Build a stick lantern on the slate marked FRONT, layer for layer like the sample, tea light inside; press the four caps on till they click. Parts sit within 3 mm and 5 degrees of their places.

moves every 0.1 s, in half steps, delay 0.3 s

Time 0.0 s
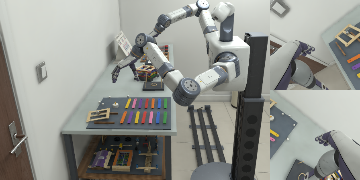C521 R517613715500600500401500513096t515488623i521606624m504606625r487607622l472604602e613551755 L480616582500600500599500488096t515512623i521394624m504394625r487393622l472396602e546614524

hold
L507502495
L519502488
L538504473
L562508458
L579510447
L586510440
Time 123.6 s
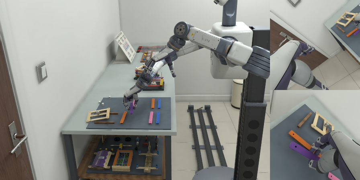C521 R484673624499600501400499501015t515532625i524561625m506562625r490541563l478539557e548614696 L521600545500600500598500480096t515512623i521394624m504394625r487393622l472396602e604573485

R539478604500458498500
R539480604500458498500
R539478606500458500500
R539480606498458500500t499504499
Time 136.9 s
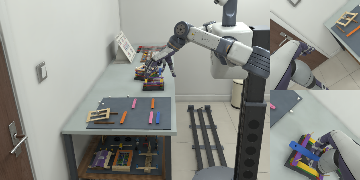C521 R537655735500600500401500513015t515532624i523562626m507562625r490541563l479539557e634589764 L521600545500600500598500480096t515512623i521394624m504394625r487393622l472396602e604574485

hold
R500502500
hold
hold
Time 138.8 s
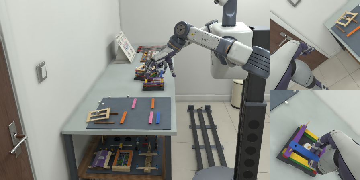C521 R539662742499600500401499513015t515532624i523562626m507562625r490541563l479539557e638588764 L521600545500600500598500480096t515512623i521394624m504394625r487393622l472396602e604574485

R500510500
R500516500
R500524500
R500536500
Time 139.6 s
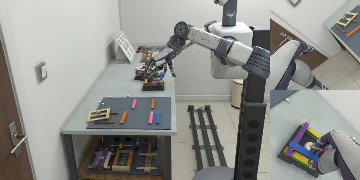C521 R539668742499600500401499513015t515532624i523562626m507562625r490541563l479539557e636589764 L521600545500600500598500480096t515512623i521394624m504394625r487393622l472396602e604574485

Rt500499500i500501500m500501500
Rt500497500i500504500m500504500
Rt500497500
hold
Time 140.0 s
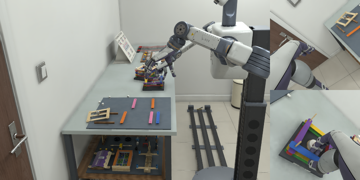C521 R539673742499600500401499513016t515531625i523562626m507562625r490541563l479539557e635591764 L521600545500600500598500480096t515512623i521394624m504394625r487393622l472396602e604574485

Ri500502500r500500502l500500501
Ri500501500l500500502
hold
Rt500499500r500500502l500500502
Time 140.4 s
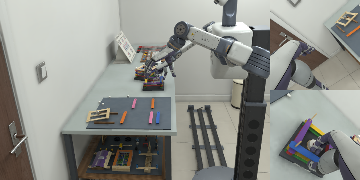C521 R539673742499600500401499513023t515528624i523566626m507566625r490541564l479539557e635591764 L521600545500600500598500480096t515512623i521394624m504394625r487393622l472396602e604574485

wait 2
R500484500
R500462500
R499430496
R497410485
R494426452
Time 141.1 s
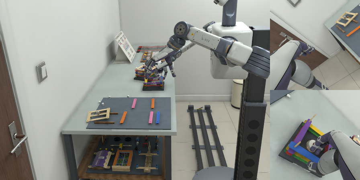C521 R539671742499600500401499513024t515527624i523566626m507566625r490541566l478539559e635590764 L521600545500600500598500480096t515512623i521394624m504394625r487393622l472396602e604574485

R489460414
R485488388e438522505
R482500384
R482508382
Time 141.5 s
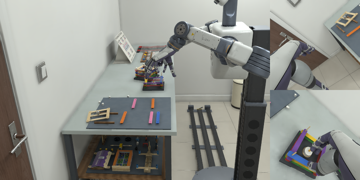C521 R538657735499600500401499513024t515527624i523566626m507566625r490541566l478539559e638587764 L521600545500600500598500480096t515512623i521394624m504394625r487393622l472396602e604574485

R486514383
R486516383
R485516385
R484520382e384554457
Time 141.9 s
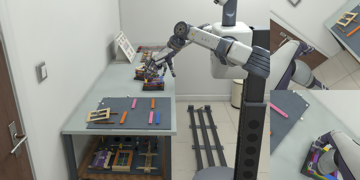C521 R535657712499600500401499513024t515527624i523566626m507566625r490541566l478539559e623593764 L521600545500600500598500480096t515512623i521394624m504394625r487393622l472396602e604573485

R484520384500500498500e384552447
R484522384e387552435
R485522385e395554425
R485522385e403548418
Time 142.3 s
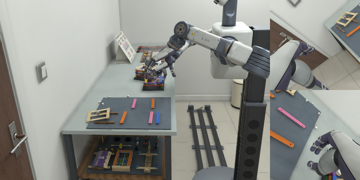C521 R532661688499600500401499513024t515527624i523566626m507566625r490541566l478539559e601604759 L521600545500600500598500480096t515512623i521394624m504394625r487393622l472396602e604573485

R485522385e411546410
R485522385e420542403
R485522385e430540397
R486520383498498500500e439536393
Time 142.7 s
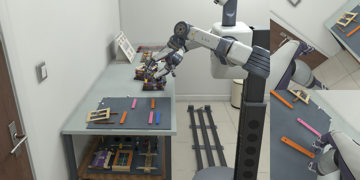C521 R528665664499600500401499513024t515527624i523566626m507566625r490541566l478539559e579615744 L521600545500600500598500480096t515512623i521394624m504394625r487393622l472396602e604573485

R485520385e449532393
R485522385e456526389
R485522385500500500500e463522386
R487522389e472518390
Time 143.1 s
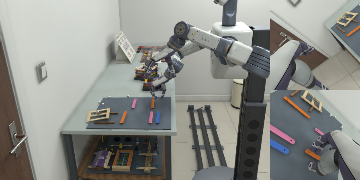C521 R525670640500600500401500512024t515527624i523566626m507566625r490541566l478539559e564623723 L521600545500600500598500480096t515512623i521394624m504394625r487393622l472396602e604573485

R486522399e482516400
R492528433e494514433
R495530464
R498520489
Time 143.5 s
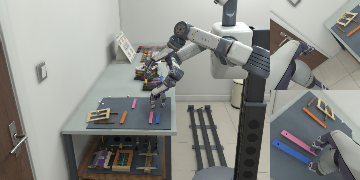C521 R522674617500600500401500512024t515527624i523566626m507566625r490541566l478539559e556628700 L521600545500600500598500480096t515512623i521394624m504394625r487393622l472396602e604573485

hold
hold
hold
hold
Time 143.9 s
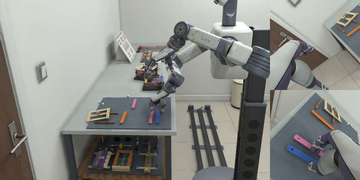C521 R521679610500600500401500512024t515527624i523566626m507566625r490541566l478539559e555630690 L521600545500600500598500480096t515512623i521394624m504394625r487393622l472396602e604573485

R500516500
R502528502
R502532502
R500528502
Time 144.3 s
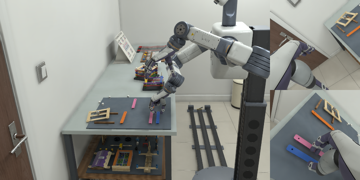C521 R521679610500600500401500512024t515527624i523566626m507566625r490541566l478539559e555630690 L521600545500600500598500480096t515512623i521394624m504394625r487393622l472396602e604573485

R500524500
R500516500
R500508500
hold
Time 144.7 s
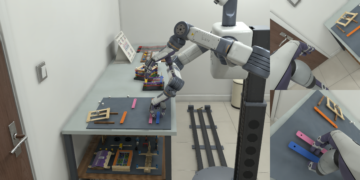C521 R521685611500600500401500512024t515527624i523566626m507566625r490541566l478539559e557633690 L521600545500600500598500480096t515512623i521394624m504394625r487393622l472396602e604573485

hold
Rt500506500i500495500m500495500
hold
Ri500494500m500495500
Rt500505500i500494500m500495500
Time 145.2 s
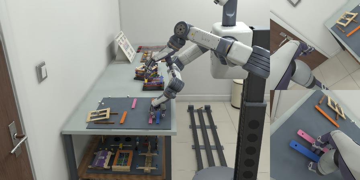C521 R521687610500600500401500512024t515527624i523566626m507566625r490541566l478539559e558634690 L521600545500600500598500480096t515512623i521394624m504394625r487393622l472396602e604573485

Rt500502500i500499500m500499500
R500502500t501504499i500499499m499499499r500500499l501500499
Rr500500498l501500498
R500500500r500500497
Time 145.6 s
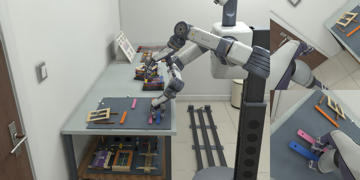C521 R521687610500600500401500512015t515531625i524561626m507561626r490541566l478539559e558634690 L521600545500600500598500480096t515512623i521394624m504394625r487393622l472396602e604573485

R500496500l500500498
hold
R500496500
hold
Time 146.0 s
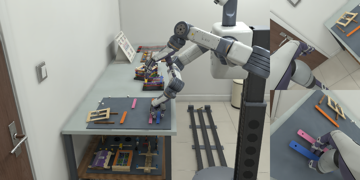C521 R521687610500600500401500512016t515531625i524562625m506562625r490540564l479539558e558634690 L521600545500600500598500480096t515512623i521394624m504394625r487393622l472396602e604573485

R500498500
hold
hold
R500484500
R499464504e489482506
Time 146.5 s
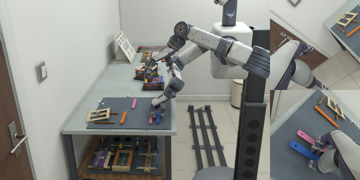C521 R521686610500600500401500512016t515531625i524562625m506562625r490540563l479539557e557633690 L521600545500600500598500480096t515512623i521394624m504394625r487393622l472396602e604573485

R497442526e486470528
R495434552t499503499r500500499e489466551
R491446580e500470578
R489464602e512472597
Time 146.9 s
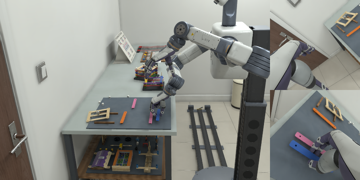C521 R521681611500600500401500512016t515531625i524562625m506562625r490540563l479539557e556632691 L521600545500600500598500480096t515512623i521394624m504394625r487393622l472396602e604573485

R488476614
R488478614
R489478612
R487478610e545466597
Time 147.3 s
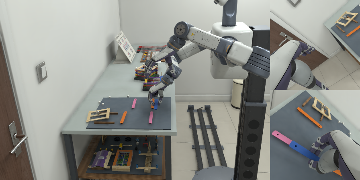C521 R519671628500600500401500512016t514531625i524562625m506562625r490540562l479539557e556626705 L521600545500600500598500480096t515512623i521394624m504394625r487393622l472396602e604573485

R487478612e550460594
R488478614e557460590
R488478614e562460583
R488478614
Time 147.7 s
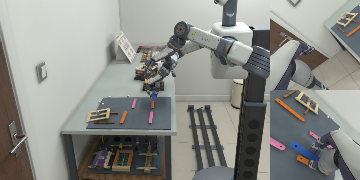C521 R517667651500600500401500512016t514531625i524562625m506562625r490540562l479539557e565620726 L521600545500600500598500480096t515512623i521394624m504394625r487393622l472396602e604573485

R489478612
R489480610
R487480610
R487482612e568460547
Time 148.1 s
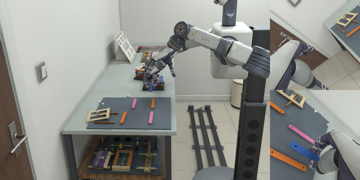C521 R515662675500600500401500512016t514531625i524562625m506562625r490540562l479539557e577612744 L521600545500600500598500480096t515512623i521394624m504394625r487393622l472396602e604573485

R488482614e567460541
R488486614e561466531
R488490614e560472527
R488492614
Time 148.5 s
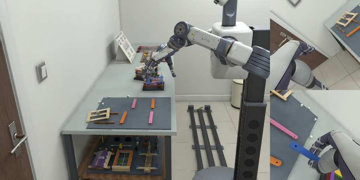C521 R512658697500600500401500512016t514531625i524562625m506562625r490540562l479539557e592605755 L521600545500600500598500480096t515512623i521394624m504394625r487393622l472396602e604573485

R488494614502502500500
R486494614t501504499
R489494612
R488496604
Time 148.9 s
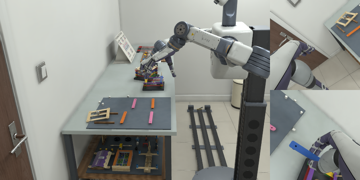C521 R510656721500600500401500513016t514531625i524562625m506562625r490540562l479539557e604599761 L521600545500600500598500480096t515512623i521394624m504394625r487393622l472396602e604573485

R493508572
R495520542
R499518514
R499508504
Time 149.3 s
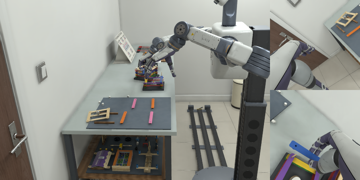C521 R508655743500600500401500513015t514532624i524562625m506562625r490540562l479539557e611596763 L521600545500600500598500480096t515512623i521394624m504394625r487393622l472396602e604573485

hold
hold
R507508497
R511518494
R509520496
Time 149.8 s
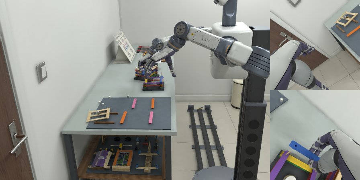C521 R508658746500600500401500513015t514532624i524562625m506562625r490540562l479539557e611597763 L521600545500600500598500480096t515512623i521394624m504394625r487393622l472396602e604573485

R504516499
R500512500500498498500
R500510500
R500504500500500500500
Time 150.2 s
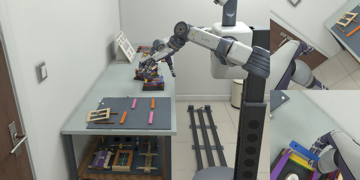C521 R509660745500600501401500513015t514532624i524562625m506562625r490540562l479539557e612597763 L521600545500600500598500480096t515512623i521394624m504394625r487393622l472396602e604573485

R500502500
hold
hold
R500502502
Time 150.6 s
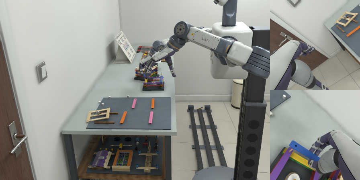C521 R509662745501600501401501513015t514532624i524562625m506562625r490540562l479539557e612598763 L521600545500600500598500480096t515512623i521394624m504394625r487393622l472396602e604573485

hold
R500504502
R500506500
R500508500
R500510500
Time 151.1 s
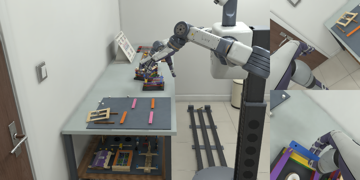C521 R509662746500600501401500513015t514532624i524562625m506562625r490540562l479539557e612598763 L521600545500600500598500480096t515512623i521394624m504394625r487393622l472396602e604573485

R500516500
R500524500
R500534500e492502498
R500542500
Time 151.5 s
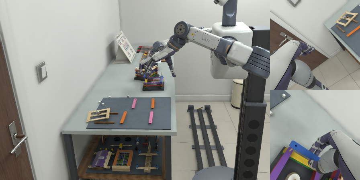C521 R509664746500600501401500513015t514532624i524562625m506562625r490540562l479539557e612598763 L521600545500600500598500480096t515512623i521394624m504394625r487393622l472396602e604573485

R500534500
R500524500t500502500
R500510500t500501500i500499500m500499500
Rt500499500i500501500m500501500
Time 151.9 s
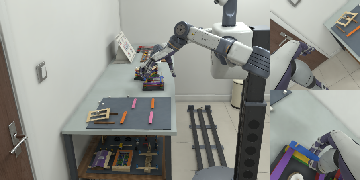C521 R509670746500600501401500513015t514532624i524562625m506562625r490540562l479539557e610599762 L521600545500600500598500480096t515512623i521394624m504394625r487393622l472396602e604574485

R500500500t500497500i500504500m500504500
Rt500496500i500505500m500505500
hold
Ri500501500m500501500r500500502l500500501
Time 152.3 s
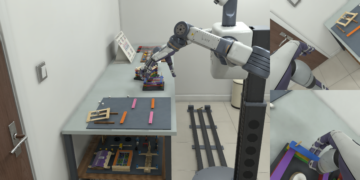C521 R509674746500600501401500513017t514531625i524562626m506562626r490540562l479539557e610600762 L521600545500600500598500480096t515512623i521394624m504394625r487393622l472396602e604574485

Rt501500500l500500502
hold
Rr500500502l500500502
hold
hold
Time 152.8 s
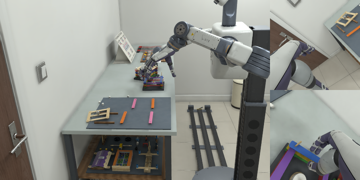C521 R509674746500600501401500513024t515527625i524566625m506566625r490540564l479539558e610600762 L521600545500600500598500480096t515512623i521394624m504394625r487393622l472396602e604574485

R500484500
R500466500
R500436500
R502418490
R504426462
R507452428
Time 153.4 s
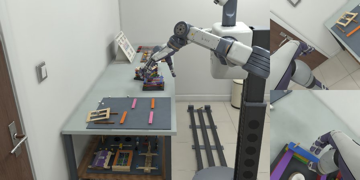C521 R509670746500600501401500513024t515527625i524566625m506566625r490540566l478539559e610599762 L521600545500600500598500480096t515512623i521394624m504394625r487393622l472396602e604574485

R508478402500498500500
R508496393
R511508390e463512490
R511512390500498498500
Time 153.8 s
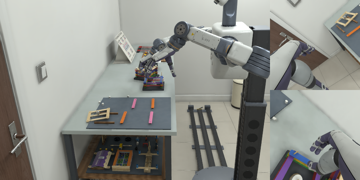C521 R510657738500600501401500513024t515527625i524566625m506566625r490540566l478539559e611596763 L521600545500600500598500480096t515512623i521394624m504394625r487393622l472396602e604574485

R510516392
R510522392498498500500
R510528394
R510532396
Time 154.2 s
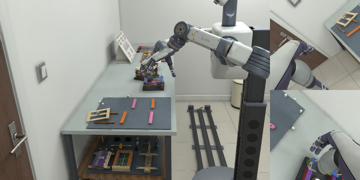C521 R512657716500600501401500512024t515527625i524566625m506566625r490540566l478539559e604599761 L521600545500600500598500480096t515512623i521394624m504394625r487393622l472396602e604574485

R510538396e437538460
R509538398500498500500
R509540400
R511542398
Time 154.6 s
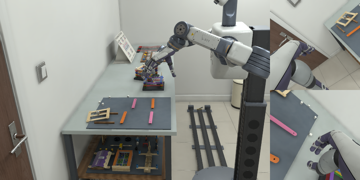C521 R514662695500600500401500511024t515527625i524566625m506566625r490540566l478539559e593606755 L521600545500600500598500480096t515512623i521394624m504394625r487393622l472396602e604574485

R510540406500498500500
R508540414e455538443
R505536446
R504534472
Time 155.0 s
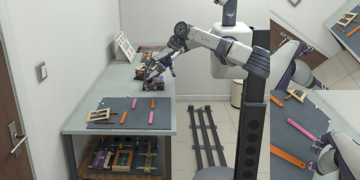C521 R516670674500600500401500510024t515527625i524566625m506566625r490540566l478539559e581616744 L521600545500600500598500480096t515512623i521394624m504394625r487393622l472396602e604573485

R501520494
hold
hold
R500500500
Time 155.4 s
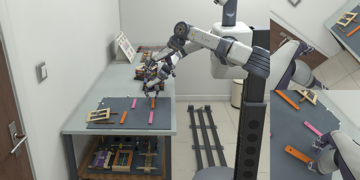C521 R517678661500600501400500509024t515527625i524566625m506566625r490540566l478539559e574622736 L521600545500600500598500480096t515512623i521394624m504394625r487393622l472396602e604573485

hold
R500508500
R500520500
R500530500
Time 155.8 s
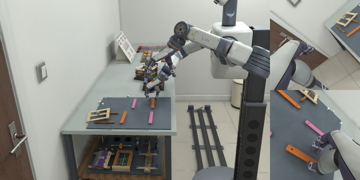C521 R517679661500600500400500509024t515527625i524566625m506566625r490540566l478539559e574623736 L521600545500600500598500480096t515512623i521394624m504394625r487393622l472396602e604573485

R500530500
R500526500
R500518500
R500512500
